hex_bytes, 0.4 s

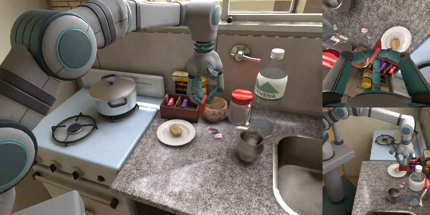R 109 441 661, 0 100 -1, -93 0 37, 17, tips 0 -21 179, 15 9 178, -15 9 178. Camera 608, -5 58 81, 100 9 0

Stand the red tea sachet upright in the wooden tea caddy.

4D0A848388157FF77CFC4800800800800800800800800800
